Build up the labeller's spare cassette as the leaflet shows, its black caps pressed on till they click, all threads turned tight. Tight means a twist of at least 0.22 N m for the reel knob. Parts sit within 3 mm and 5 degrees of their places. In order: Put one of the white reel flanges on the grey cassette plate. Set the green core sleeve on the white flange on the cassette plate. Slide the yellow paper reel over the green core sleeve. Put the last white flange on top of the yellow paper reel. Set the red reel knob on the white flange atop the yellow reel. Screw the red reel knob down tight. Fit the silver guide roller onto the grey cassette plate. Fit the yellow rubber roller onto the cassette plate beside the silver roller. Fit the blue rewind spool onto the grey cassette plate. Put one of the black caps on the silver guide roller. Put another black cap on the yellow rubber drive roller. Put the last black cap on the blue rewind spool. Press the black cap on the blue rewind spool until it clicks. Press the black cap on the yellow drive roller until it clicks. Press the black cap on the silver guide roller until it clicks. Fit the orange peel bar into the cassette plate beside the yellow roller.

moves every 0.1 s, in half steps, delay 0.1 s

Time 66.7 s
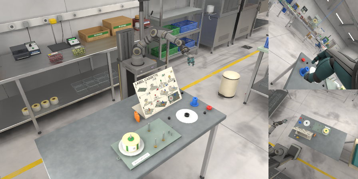C533 R618699647513596473539471413023t512514604i512564605m505537562e546657739

B495519500
B496514500
B498508500
B500504500
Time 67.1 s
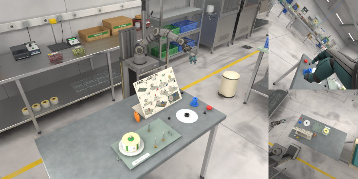C533 R623699654513596473539470413023t512514604i512564605m505537562e552657746

B501502499
B502504496
B503508493
B505513491
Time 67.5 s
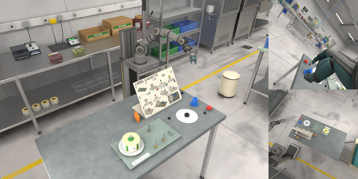C533 R624699654513596473539470413023t512514604i512564605m505537562e553657747

B506517489
B508520486
B509523483
B511526481
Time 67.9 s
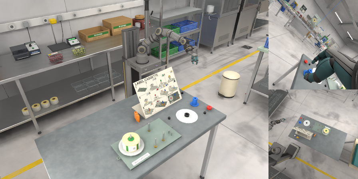C533 R627699652512596473536470411023t512514604i512564605m505537562e560657747

B512529478
B514532476
B515536473
B517539471
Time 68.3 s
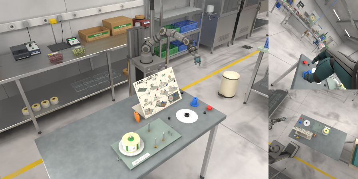C533 R632699646510596472530470409023t512514604i512564605m505537562e571657746

B518542469
B519545467
B520547465
B521550463
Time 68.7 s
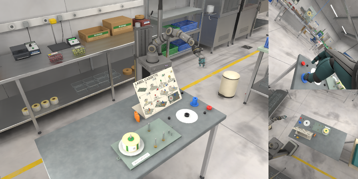C533 R639699638508596471521471407023t512514604i512564605m505537562e588657743

B523552461
B524555459
B525557458
B526559456
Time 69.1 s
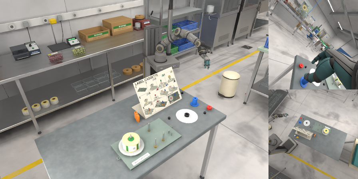C533 R647699628504596471510470405023t512514604i512564605m505537562e608657737

B527560455
B527562453
B528564452
B529565451
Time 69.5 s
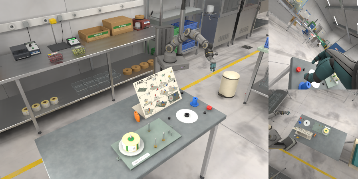C533 R654699614500596470497471404023t512514604i512564605m505537562e630657728

B530566451
B530568450
B530569449
B531569448
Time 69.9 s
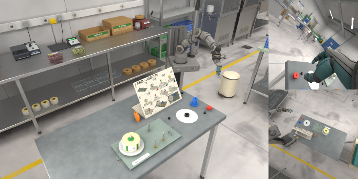C533 R660699598496596471483470406023t512514604i512564605m505537562e654657714

B531569448
B531570448
B531570447
B532570447
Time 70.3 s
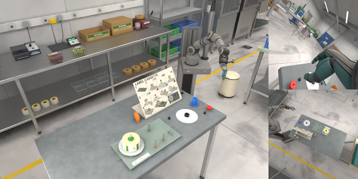C533 R664699580491596472469471410023t512514604i512564605m505537562e675657696

B532570448
B531570448
B531569448
B530568449
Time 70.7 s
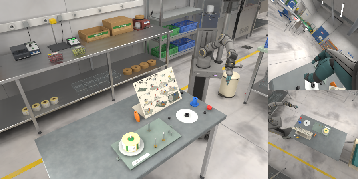C533 R665699562487596474455471416023t512514604i512564605m505537562e694657675

B530567450
B529566451
B529565451
B528564452
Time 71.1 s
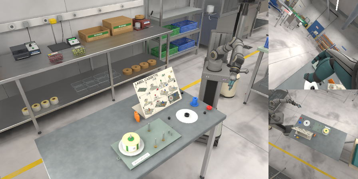C533 R663699545483596476443470424023t512514604i512564605m505537562e709657651

B528563454
B527561455
B526558456
B524556458
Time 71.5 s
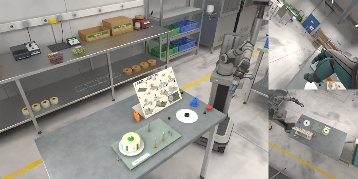C533 R658699529480596478433470432023t512514604i512564605m505537562e719657628

B523554460
B522552462
B522549463
B521547465
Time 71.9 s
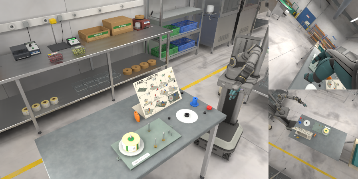C533 R653699516477596481425470441023t512514604i512564605m505537562e726657607

B519544467
B517541469
B516538472
B515535474
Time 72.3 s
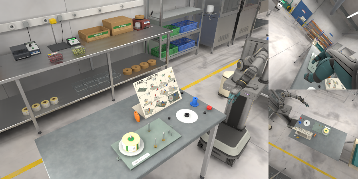C533 R647699506476596484419471449023t512514604i512564605m505537562e729657589

B513532476
B512529479
B510526481
B509522484
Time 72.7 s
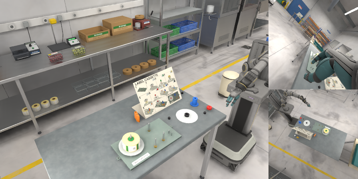C533 R642699499474596485416471455023t512514604i512564605m505537562e730657576

B508519486
B506515489
B505512491
B503508494
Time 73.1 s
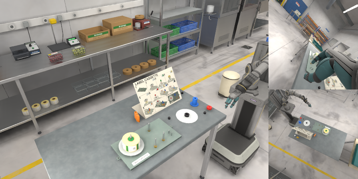C533 R639699495474596487414471459023t512514604i512564605m505537562e730657568

B502504497
B500503497
B500508491
B500516480
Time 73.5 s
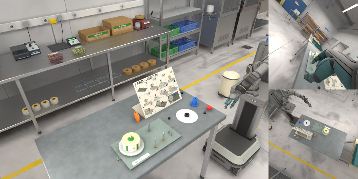C533 R638699494474596487413471460023t512514604i512564605m505537562e730657566

B501526468
B501535457
B502543447
B503549438
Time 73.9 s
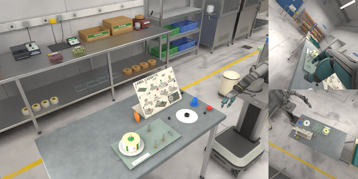C533 R633699496473596489410471468023t512514604i512564605m505537562e731657560

B504555432
B504559427
B504562423
B504563421
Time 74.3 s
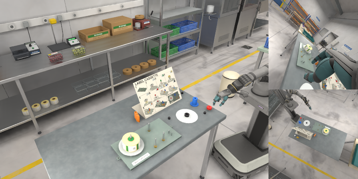C533 R623699502471596495405470486023t512514604i512564605m505537562e731657545

B505563421
B505561423
B504559426
B503555432
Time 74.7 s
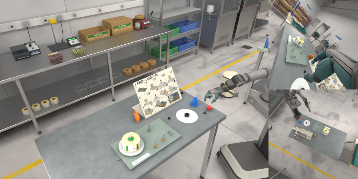C533 R612699512471596502405470509023t512514604i512564605m505537562e727657529

B503549439
B502542447
B502535456
B501526467
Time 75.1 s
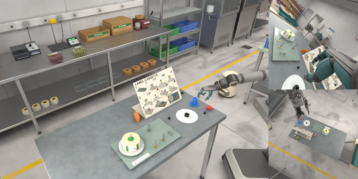C533 R605699522471596507408471526023t512514604i512564605m505537562e721657517

B500517478
B500508490
hold
hold
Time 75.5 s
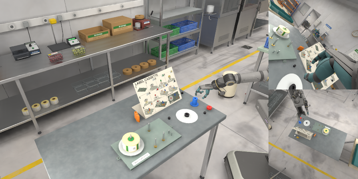C533 R603699526472596509410471533023t512514604i512564605m505537562e718657513

hold
hold
B500501499
B502504498
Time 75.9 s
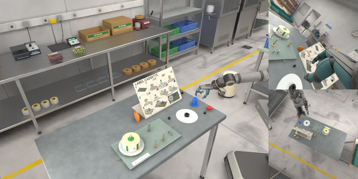C533 R603699526472596509410471533023t512514604i512564605m505537562e718657512

B504509495
B506514491
B508519488
B511525485
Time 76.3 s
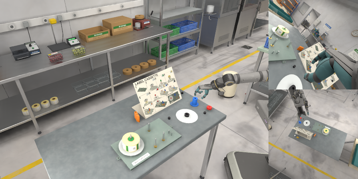C533 R601699526472596510411470534023t512514604i512564605m505537562e716657510

B513530482
B515534479
B517538476
B519543473
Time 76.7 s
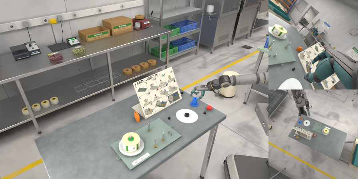C533 R593699523473596511413470539023t512514604i512564605m505537562e708657502

B521547471
B523550469
B525554467
B526557465
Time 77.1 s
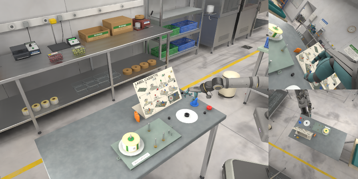C533 R581699521474596513416470546023t512514604i512564605m505537562e693657490

B528559463
B529561461
B530564460
B530566459
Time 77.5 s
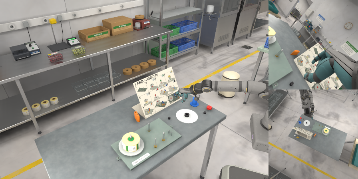C533 R564699519475596516422470555023t512514604i512564605m505537562e672657476

B531567458
B531567458
B532567458
B532568458
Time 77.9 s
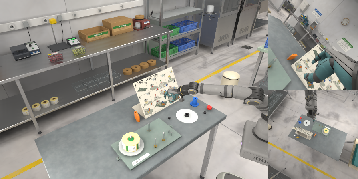C533 R546699519478596519429470564023t512514604i512564605m505537562e647657463

B531567458
B531566458
B531565459
B530564460
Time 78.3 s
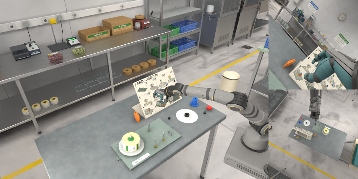C533 R527699522480596522438470573023t512514604i512564605m505537562e621657453

B528562462
B527559463
B526556465
B525553467
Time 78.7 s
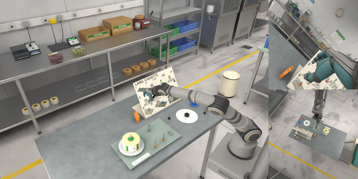C533 R510699526483596524447470580023t512514604i512564605m505537562e595657447

B523550469
B521547471
B519543473
B517538476
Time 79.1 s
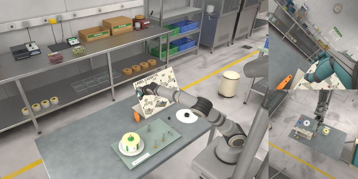C533 R497699532485596526455471584023t512514604i512564605m505537562e574657444

B515533479
B512529482
B510524485
B508519489
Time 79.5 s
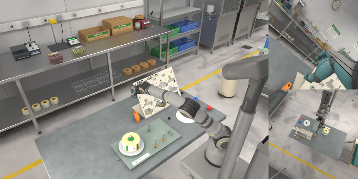C533 R488699536487596526460471587023t512514604i512564605m505537562e560657444

B506514492
B504509495
hold
hold
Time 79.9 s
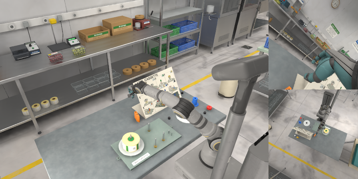C533 R484699538488596527463471588023t512514604i512564605m505537562e554657444

hold
hold
hold
Ri501501500
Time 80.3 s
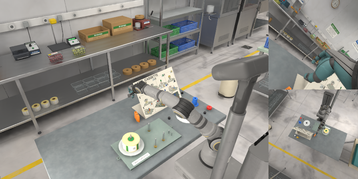C533 R484699538488596527463471588023t512514604i512564605m505537562e553657443

Rt500495501i501507501m499500509
Rt500486501i503515501m498512529
Rt501479500i504522500m498531540
Rt501480498i503516499m499549533
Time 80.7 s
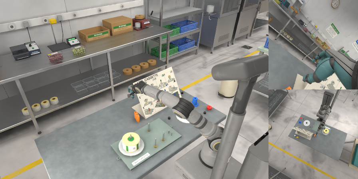C533 R484699538488596527463471588038t512506606i514574606m504540581e553657443

Ri503511498m500538516
Rm500524502
Rm500512499
hold
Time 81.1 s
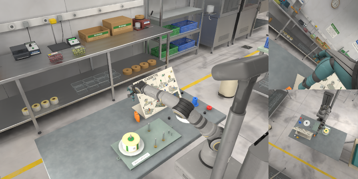C533 R484699538488596527463471588081t513490603i518589604m503584605e553657443

R510502501499502501500m500503500
R524510504497506503500
R550522506494514503500t500502500i500498500m500499500
R579536509492524506500t500510503i500494502m500496501
